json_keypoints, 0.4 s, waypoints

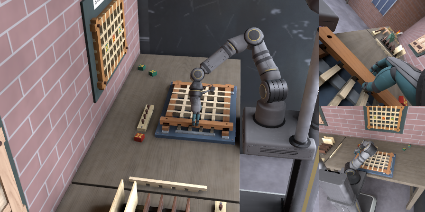R 395 81 55, 0 0 -100, 0 100 0, 28, tips 13 19 105, 18 60 105, 3 60 105. Base. Camera 285 1535 1072, 16 -83 -54, -98 -18 -2
{"arm": {"points": [395.1, 81.0, 174.5, 394.9, 57.0, 54.6, 395.0, 104.8, 54.5], "thumb": [13.1, 19.4, 105.3], "index": [17.9, 59.6, 105.3], "middle": [3.1, 60.1, 105.0]}, "base": [0.0, 0.0, 0.000]}

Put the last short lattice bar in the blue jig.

{"arm": {"points": [394.6, 80.9, 168.3, 394.4, 64.4, 48.3, 394.5, 97.2, 48.3], "thumb": [13.7, 25.4, 104.4], "index": [17.8, 55.7, 104.6], "middle": [3.1, 58.1, 104.5]}, "base": [0.0, -0.1, 0.000]}
